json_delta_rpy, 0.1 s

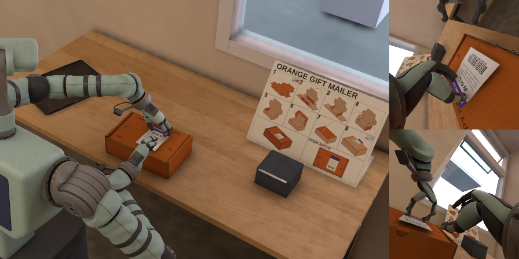R 469 -140 134, 91 8 -42, 42 -25 87, 27, tips 13 12 104, 13 67 105, 5 36 62. L 586 -86 90, 26 0 -97, -6 100 -2, 40, tips 12 -13 104, 18 -67 105, 4 -64 105. Base. Camera -589 -887 1323, 66 37 -65, 53 -84 6

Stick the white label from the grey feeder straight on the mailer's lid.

{"right": {"position": {"x": 5.2, "y": -17.1, "z": 4.5}, "rotation": {"roll": -1.8, "pitch": 3.0, "yaw": 1.0}, "grip": 0.35}, "left": {"position": {"x": -5.3, "y": -1.0, "z": 0.6}, "grip": 0.48, "thumb": {"thumb_x": 0.6, "thumb_y": -1.8, "thumb_z": 0.0}, "index": {"index_x": -2.1, "index_y": 6.1, "index_z": 0.7}, "middle": {"middle_x": 0.0, "middle_y": 1.1, "middle_z": 0.0}}}
